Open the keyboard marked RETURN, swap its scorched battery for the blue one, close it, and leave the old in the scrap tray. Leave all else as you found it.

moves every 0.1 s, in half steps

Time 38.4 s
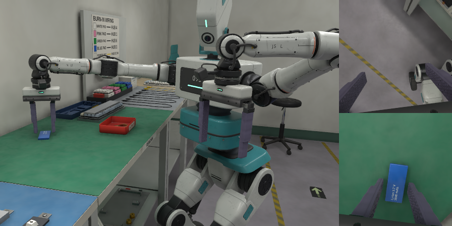C515 R378598530500600500404500471053e430538583 L535573439500600500436500577128e610505445

R497514499
R500508500
hold
hold
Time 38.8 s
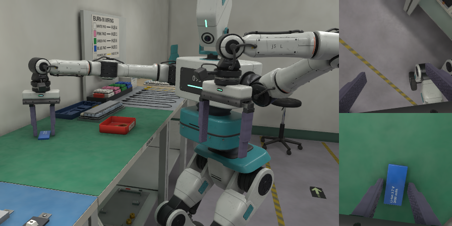C515 R378600530500600500404500472053e430539584 L535573439500600500436500577128e610505445

R500500500500500500476
hold
hold
hold
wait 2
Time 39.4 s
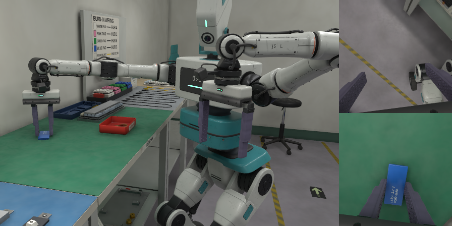C515 R378600530500600500404500472039e430539583 L535573439500600500436500577128e610505445

R500482500500500500490
R501466502500498500500
R501462515500488500500
R500468534500476500500
